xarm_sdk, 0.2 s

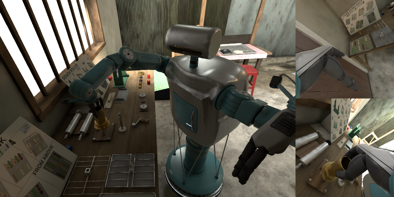R 582 -160 153, -2 -1 -100, -48 -88 2, 42, tips 16 17 124, 21 75 125, 4 73 125. L 328 440 306, 0 0 -100, -100 0 0, 96, tips 15 12 123, 21 -106 124, 4 -106 125. Base. Camera 631 523 642, -36 -74 -56, -88 47 -6
right.set_servo_cartesian([581.7, -159.9, 153.2, 179.0, 1.0, -28.8])
right.set_gripper_position(376)
right.move_thumb(15.7, 16.5, 124.3)
right.move_index(21.3, 74.7, 125.5)
right.move_middle(3.9, 73.3, 125.5)
left.set_servo_cartesian([327.8, 440.5, 305.7, 180.0, 0.0, -90.0])
left.set_gripper_position(850)
left.move_thumb(15.1, 12.0, 123.1)
left.move_index(21.2, -105.6, 124.2)
left.move_middle(4.1, -106.2, 125.3)
base.move(0.0, 0.0, 0.0)

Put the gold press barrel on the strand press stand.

right.set_servo_cartesian([581.7, -159.9, 152.2, 179.0, 0.9, -28.8])
right.set_gripper_position(243)
right.move_thumb(18.7, 46.6, 116.3)
right.move_index(19.3, 53.8, 120.5)
right.move_middle(4.9, 62.3, 122.5)
left.set_servo_cartesian([327.6, 440.4, 305.9, 180.0, 0.0, -90.0])
base.move(0.0, -0.1, 0.0)
